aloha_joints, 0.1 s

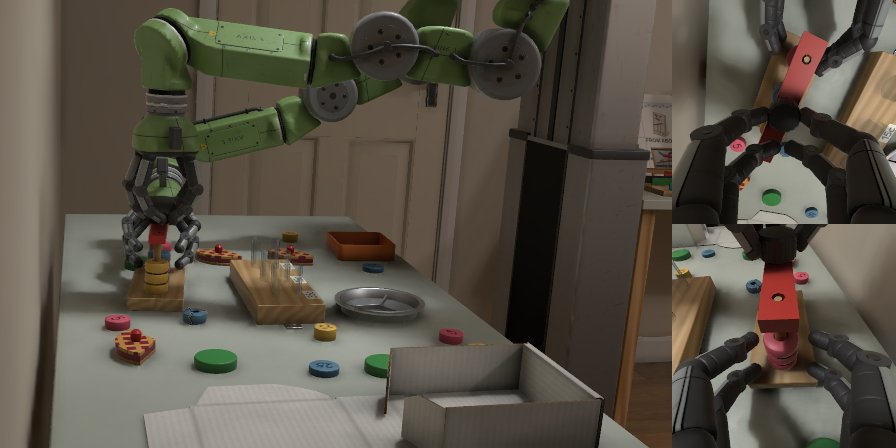R joints 5 14 37 23 88 -93 17, 595 -32 49, 15 84 -52, 98 -18 0, 48, tips 18 -32 146, 18 32 147, -18 32 147, -18 -32 146. L joints -16 22 61 11 38 -115 65, 600 53 131, 0 0 -100, -98 -20 0, 25, tips 19 20 147, 18 -21 146, -18 -10 144, -18 8 143. Torso joints 703. Base. Camera 778 1387 418, -31 -93 -21, -95 30 7
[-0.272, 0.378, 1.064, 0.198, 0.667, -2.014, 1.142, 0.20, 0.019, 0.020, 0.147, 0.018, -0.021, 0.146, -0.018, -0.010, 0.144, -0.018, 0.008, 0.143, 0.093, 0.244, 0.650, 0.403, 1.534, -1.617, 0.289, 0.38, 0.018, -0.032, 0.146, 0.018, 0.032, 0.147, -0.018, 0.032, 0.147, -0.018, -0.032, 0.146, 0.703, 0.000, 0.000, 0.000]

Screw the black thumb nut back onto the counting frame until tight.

[-0.270, 0.435, 0.956, 0.265, 0.678, -2.037, 0.620, 0.09, 0.018, 0.016, 0.145, 0.018, -0.016, 0.146, -0.018, -0.017, 0.146, -0.018, 0.014, 0.145, 0.090, 0.255, 0.627, 0.395, 1.526, -1.607, 0.272, 0.38, 0.018, -0.032, 0.146, 0.018, 0.032, 0.147, -0.018, 0.027, 0.146, -0.018, -0.024, 0.145, 0.703, 0.000, 0.000, 0.000]
